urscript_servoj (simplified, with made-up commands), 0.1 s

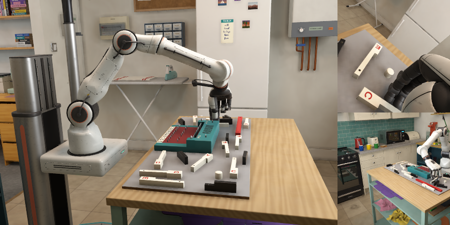R joints -13 29 84 17 81 -124, 607 262 37, -1 0 -100, -12 99 0, 19, tips 21 46 177, 33 87 178, 9 87 178, -14 57 93, -30 56 84. Torso joints 409. Base. Camera 766 -1240 434, -24 94 -22, 97 24 -3
servoj([-0.2196, 0.5120, 1.4742, 0.3052, 1.4093, -2.1613])
rq_move(219)
set_thumb([0.021, 0.046, 0.177])
set_index([0.033, 0.087, 0.178])
set_middle([0.009, 0.087, 0.178])
set_ring([-0.014, 0.057, 0.093])
set_little([-0.030, 0.056, 0.084])
set_torso([0.409])
set_base([0.000, 0.000, 0.0000])

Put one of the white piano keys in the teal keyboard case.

servoj([-0.2262, 0.5108, 1.4820, 0.3090, 1.3911, -2.1537])
rq_move(239)
set_thumb([0.021, 0.052, 0.177])
set_index([0.033, 0.082, 0.178])
set_middle([0.009, 0.081, 0.178])
set_ring([-0.014, 0.057, 0.094])
set_base([0.000, 0.000, 0.0001])
